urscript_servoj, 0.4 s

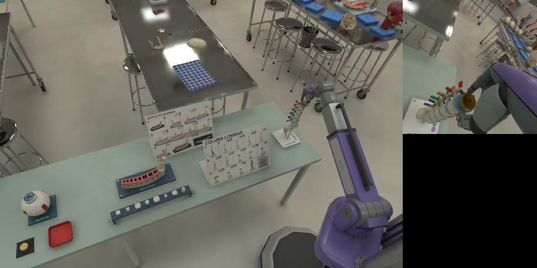R joints 47 110 123 -5 -73 7, 509 -501 358, -1 0 -100, 58 -81 0, 19, tips 15 21 122, 16 75 123, 6 35 83, -8 29 74, -18 31 65. Torso joints 606. Base. Camera 402 798 1390, 34 -55 -76, -83 -56 3
servoj([0.8282, 1.9145, 0.123, -0.0870, -1.2781, 0.1165])
rq_move(202)
set_thumb([0.015, 0.021, 0.122])
set_index([0.016, 0.075, 0.123])
set_middle([0.006, 0.035, 0.083])
set_ring([-0.008, 0.029, 0.074])
set_little([-0.018, 0.031, 0.065])
set_torso([0.606])
set_base([0.000, 0.000, 0.0000])

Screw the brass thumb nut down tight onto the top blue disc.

servoj([0.9707, 1.8906, 0.168, 0.4874, -1.4636, -0.8391])
rq_move(215)
set_thumb([0.015, 0.025, 0.122])
set_index([0.016, 0.070, 0.123])
set_middle([0.006, 0.036, 0.086])
set_ring([-0.008, 0.031, 0.077])
set_little([-0.018, 0.032, 0.071])
set_base([0.000, 0.000, -0.0001])
